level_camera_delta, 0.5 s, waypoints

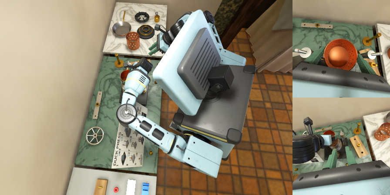R 27 652 573, -67 74 1, 2 0 100, 27. L -135 803 488, -59 79 16, 26 1 96, 99. Base. Camera 1801, 0 93 37, 100 0 0

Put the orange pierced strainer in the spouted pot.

R500500500 L500509500500500500494 B500500500
